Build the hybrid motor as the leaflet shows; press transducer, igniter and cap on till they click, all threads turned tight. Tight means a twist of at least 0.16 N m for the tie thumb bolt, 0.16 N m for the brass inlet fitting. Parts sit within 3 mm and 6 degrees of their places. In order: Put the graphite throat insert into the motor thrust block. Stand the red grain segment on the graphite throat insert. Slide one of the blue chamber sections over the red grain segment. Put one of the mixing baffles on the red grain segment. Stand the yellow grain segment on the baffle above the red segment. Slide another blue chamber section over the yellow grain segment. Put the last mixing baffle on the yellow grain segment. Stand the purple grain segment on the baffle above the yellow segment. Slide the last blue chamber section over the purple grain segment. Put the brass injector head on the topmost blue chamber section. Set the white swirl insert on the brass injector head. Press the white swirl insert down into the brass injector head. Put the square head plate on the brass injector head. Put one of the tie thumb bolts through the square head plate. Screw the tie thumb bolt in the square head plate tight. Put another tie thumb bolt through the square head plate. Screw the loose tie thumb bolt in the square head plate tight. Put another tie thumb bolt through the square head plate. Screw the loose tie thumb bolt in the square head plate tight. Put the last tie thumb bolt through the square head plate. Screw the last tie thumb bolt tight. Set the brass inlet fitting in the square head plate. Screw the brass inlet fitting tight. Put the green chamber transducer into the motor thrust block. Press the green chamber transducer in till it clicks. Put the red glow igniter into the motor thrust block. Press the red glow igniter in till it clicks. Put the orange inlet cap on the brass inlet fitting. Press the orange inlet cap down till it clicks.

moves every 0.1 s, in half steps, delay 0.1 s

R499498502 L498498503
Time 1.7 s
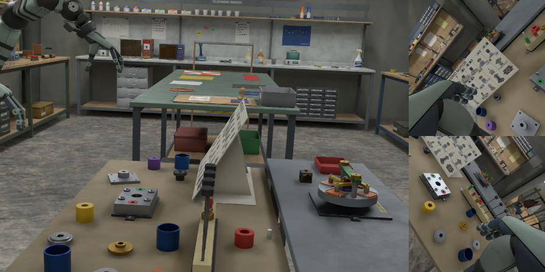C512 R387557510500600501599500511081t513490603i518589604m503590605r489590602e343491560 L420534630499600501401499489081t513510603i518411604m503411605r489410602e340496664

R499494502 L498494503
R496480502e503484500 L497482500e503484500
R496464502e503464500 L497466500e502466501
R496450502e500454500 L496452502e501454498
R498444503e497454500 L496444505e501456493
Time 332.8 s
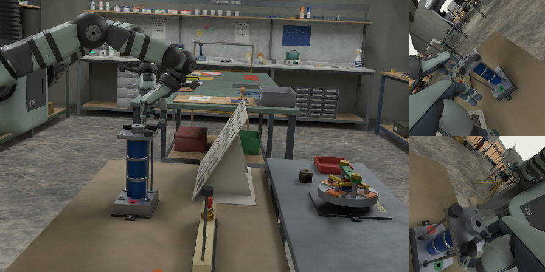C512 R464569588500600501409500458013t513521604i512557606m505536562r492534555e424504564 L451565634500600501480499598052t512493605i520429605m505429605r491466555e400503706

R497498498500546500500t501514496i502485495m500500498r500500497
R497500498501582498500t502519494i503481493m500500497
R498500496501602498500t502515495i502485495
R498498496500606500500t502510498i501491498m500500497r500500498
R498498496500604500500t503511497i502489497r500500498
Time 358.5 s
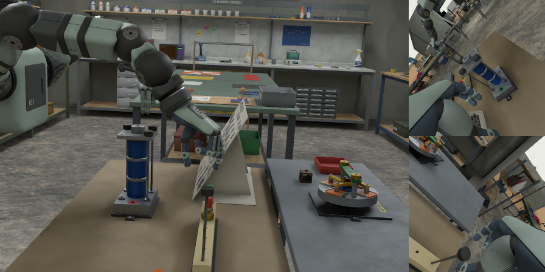C512 R499566475499600500598501478028t512512604i513567605m505537562r492534555e406503495 L451565634500600501480499598052t512493605i520429605m505429605r491466555e400503706

R503518487500518500500
R500508497
hold
hold
hold
hold
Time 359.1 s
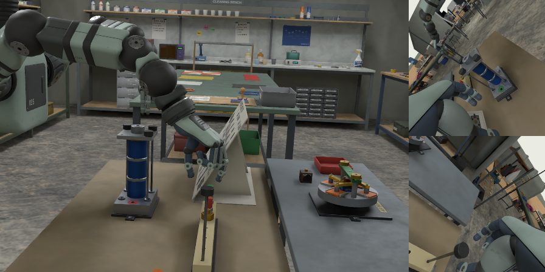C512 R500569472499600500595501469028t512512604i513567605m505537562r492534555e410506496 L451565634500600501480499598052t512493605i520429605m505429605r491466555e400503706

hold
R496496502
hold
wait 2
R503508500t500502500i500498500
R504518498t500505500i500495500
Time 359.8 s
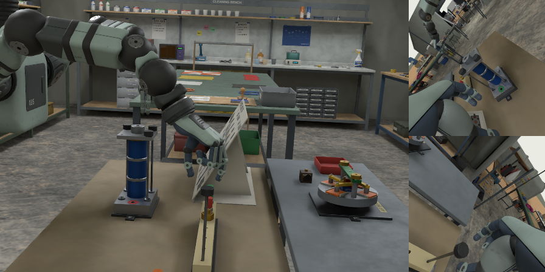C512 R500569472499600500595501469028t512512604i513567605m505537562r492534555e409506496 L451565634500600501480499598052t512493605i520429605m505429605r491466555e400503706

R504526498
R500528500501500498500t500505500i500495500
R499522502i500496500
R497514500t500503500i500496500
R497506500t500503500i500496500
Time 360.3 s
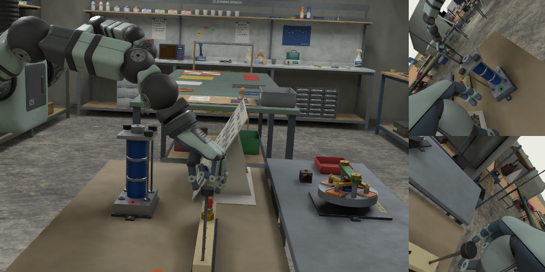C512 R501576471500600501595500469019t513518604i513560605m505537562r492534555e411509495 L451565634500600501480499598052t512493605i520429605m505429605r491466555e400503706

Rt500503500i500496500
Rt500503500i500496500
Rt500503500i500495500
Rt500504500i500495500
Ri500495499
Rt501510498i502490497m500500497r500500498
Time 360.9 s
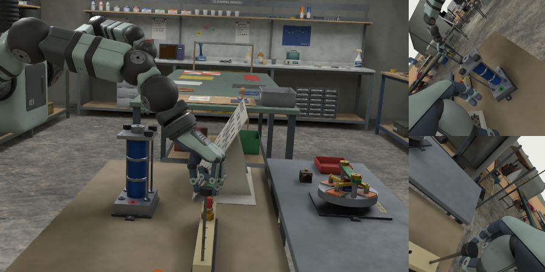C512 R501576471500600501595500469013t513520604i513555606m505537562r492534555e411510495 L451565634500600501480499598052t512493605i520429605m505429605r491466555e400503706

Rt501515496i502486495
Rr500500497
Rt501517495i502485495m500500497
Rr500500498
R496494502498498499500m500500497r500500498
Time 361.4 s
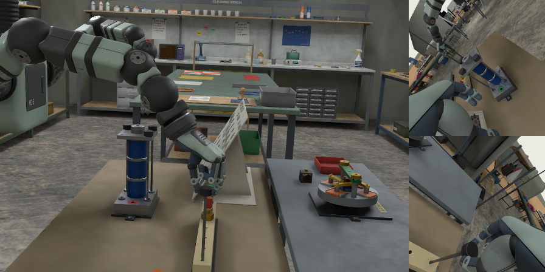C512 R501576471500600501595500469011t513522604i513554605m505537558r492534552e411510495 L451565634500600501480499598052t512493605i520429605m505429605r491466555e400503706

R496478502498484499500m500500497r500500498
R497460500500470500500
R497438500500462500500m500500498r500500498
R496422502501460498500m500500498
R496414502501462498500
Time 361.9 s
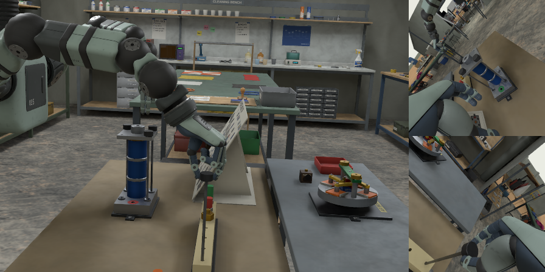C512 R501567471500600500599500490011t513522604i513554605m505537555r492534549e410508495 L451565634500600501480499598052t512493605i520429605m505429605r491466555e400503706

R495414506498462499500m500501498r500501499
R486424524498460499500
R473434540500460500500
R463444553500462500500
R460452560500462500500r499501499
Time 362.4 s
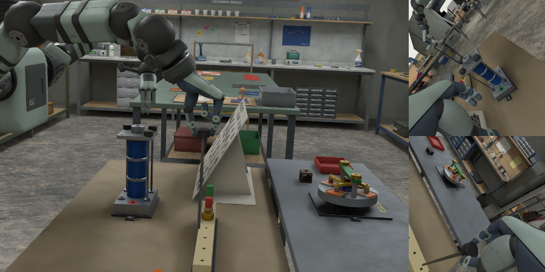C512 R498547477501600500597499526012t512522604i513554605m505538553r492535548e409502498 L451565634499600501480499598052t512493605i520429605m505429605r491466555e400503706

R457460563500462500500
R459464565501462498500
R461464566501462498500
R459466567500462500500
R457468568500462500500
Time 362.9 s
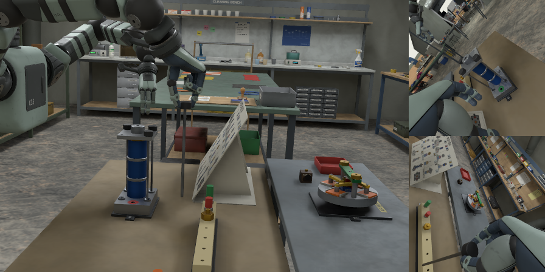C512 R489538492502600501584498555012t512522604i513554605m505538553r491536547e399493497 L451565634500600501480499598052t512493605i520429605m505429605r491466555e400503706

R457468568500462500500
R457470568500460500500
R458472569500460500500
R459472567500462500500
R459472567500462500500
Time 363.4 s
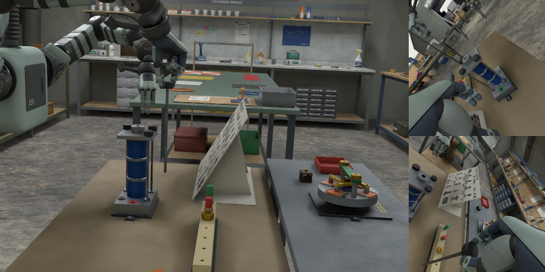C512 R478530512502600501556498583012t512522604i513554605m505538553r491536547e393486499 L451565634500600501480499598052t512493605i520429605m505429605r491466555e400503706

R457474568500462500500
R455476569501464498500
R457476570501478498500e488492503
R458476569500492500500
R457478568
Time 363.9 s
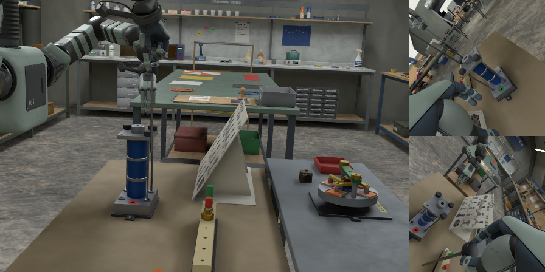C512 R468523531503600502531497595012t512522604i513554605m505538553r491536547e389482501 L451565634499600501480499598052t512493605i520429605m505429605r491466555e400503706

R455480569
R455480569
R458482569
R458484569
R457486570
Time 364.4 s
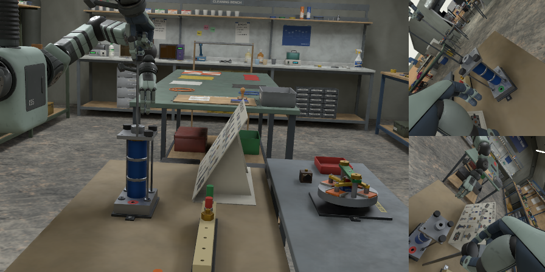C512 R458519547502600502531498595012t512522604i513554605m505538553r491536547e382479501 L451565634500600501480499598052t512493605i520429605m505429605r491466555e400503706

R457490570
R455494569
R460502560
R467508551e512506497
R480514532e518512494
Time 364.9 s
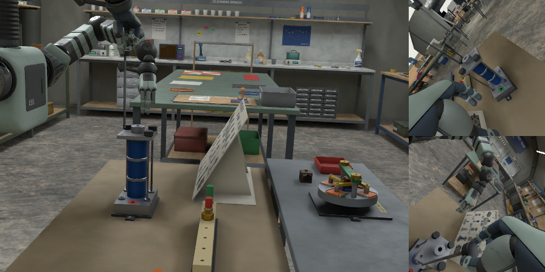C512 R447517566503600502531498595012t512522604i513554605m505538553r491536547e380478503 L451565634500600501480499598052t512493605i520429605m505429605r491466555e400503706

R488516516502500501500e513510493
R493510505e508506496
Rt502516496r500501500
hold
hold
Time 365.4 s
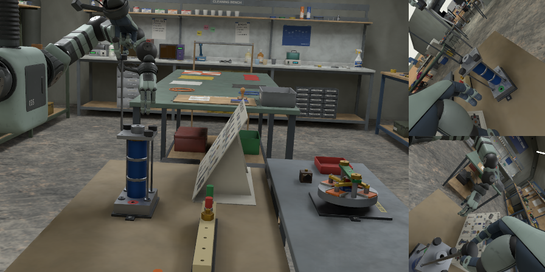C512 R445520571502600502531497595012t513522604i513554605m505538553r491536547e382480501 L451565634500600501480499598052t512493605i520429605m505429605r491466555e400503706

hold
hold
R500500497
hold
hold
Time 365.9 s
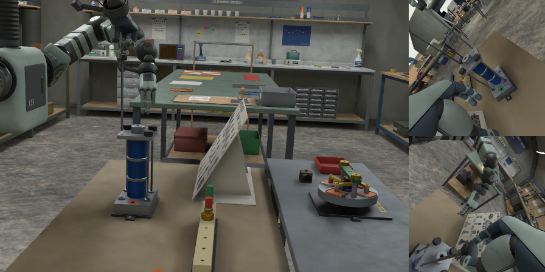C512 R445520570502600502531497595012t513522604i513554605m505538553r491537547e382480501 L451565634500600501480499598052t512493605i520429605m505429605r491466555e400503706

hold
R497502498
R496504499
R497506500e509508495
R496508502e513510493
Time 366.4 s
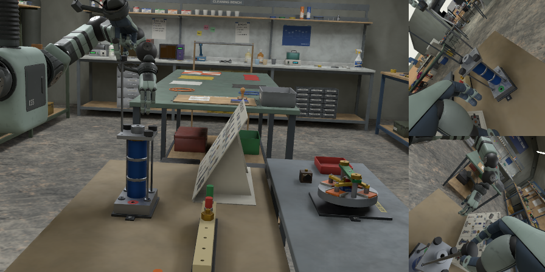C512 R445520570502600502531497595012t513522604i513554605m505538553r491537547e382480501 L451565634500600501480499598052t512493605i520429605m505429605r491466555e400503706

R497508500e511508493
R496508499
R496510499
R497512500
R498508499
